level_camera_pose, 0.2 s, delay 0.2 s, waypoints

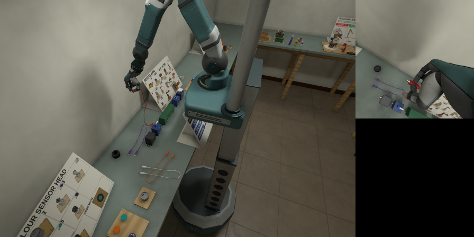R -243 654 888, 19 95 -23, -83 28 48, 0, tips 18 36 106, 19 55 108, 7 45 63. Base. Camera 1043, 0 70 72, 100 0 0
R439663472519595477417528548000t500500500i500500500m500500500 B500500500

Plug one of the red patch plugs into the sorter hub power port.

R439643474520595477417529548000t502520487i504480485
